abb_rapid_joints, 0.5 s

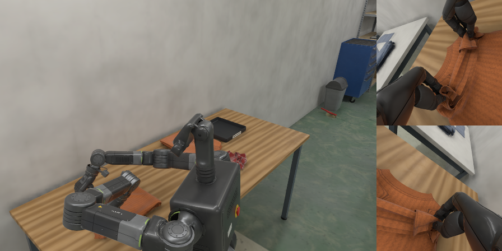R joints 77 17 -63 57 79 -70 -30, 630 -72 47, -5 -9 -99, 47 88 -10, 2, tips 14 33 125, 21 49 125, 4 50 127, -13 48 122, -28 49 109. L joints 100 7 -106 101 69 -94 132, 446 -12 47, -9 -6 -99, -80 -59 11, 0, tips 16 -37 124, 22 -51 126, 6 -49 126, -13 -47 122, -28 -49 109. Torso joints 239. Base. Camera -215 795 992, 33 -84 -43, -93 -37 2
T_ROB_R: MoveAbsJ [76.8,17.5,-63.1,57.0,78.7,-69.8,-30.0], vmax, fine, tool0;
T_ROB_R: g_MoveTo 1.8;
T_ROB_R: Set_thumb [14.0,32.7,124.5];
T_ROB_R: Set_index [21.3,48.8,125.2];
T_ROB_R: Set_middle [3.7,50.2,126.7];
T_ROB_R: Set_ring [-12.7,47.5,121.9];
T_ROB_R: Set_little [-27.9,49.3,109.4];
T_ROB_L: MoveAbsJ [100.2,6.6,-106.5,100.5,68.6,-93.9,132.0], vmax, fine, tool0;
T_ROB_L: g_MoveTo 0.0;
T_ROB_L: Set_thumb [15.6,-37.3,124.4];
T_ROB_L: Set_index [21.8,-50.9,125.9];
T_ROB_L: Set_middle [6.4,-49.4,126.4];
T_ROB_L: Set_ring [-12.8,-47.0,121.5];
T_ROB_L: Set_little [-27.8,-48.7,109.3];
Set_torso [239.3];
Set_base [0.0,0.0,0.0];

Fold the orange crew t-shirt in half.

T_ROB_R: MoveAbsJ [76.6,17.4,-62.9,57.0,78.6,-69.1,-30.2], vmax, fine, tool0;
T_ROB_R: g_MoveTo 8.7;
T_ROB_R: Set_thumb [15.0,25.8,123.5];
T_ROB_R: Set_index [21.6,70.0,127.3];
T_ROB_R: Set_middle [3.4,67.3,126.8];
T_ROB_R: Set_ring [-13.7,72.8,122.8];
T_ROB_R: Set_little [-28.9,71.5,110.4];
T_ROB_L: MoveAbsJ [100.3,6.1,-107.1,100.3,68.2,-94.7,132.7], vmax, fine, tool0;
T_ROB_L: g_MoveTo 8.4;
T_ROB_L: Set_thumb [15.6,-26.3,124.4];
T_ROB_L: Set_index [20.8,-71.0,126.9];
T_ROB_L: Set_middle [5.8,-68.5,126.4];
T_ROB_L: Set_ring [-14.8,-74.4,123.7];
T_ROB_L: Set_little [-28.9,-73.1,110.3];
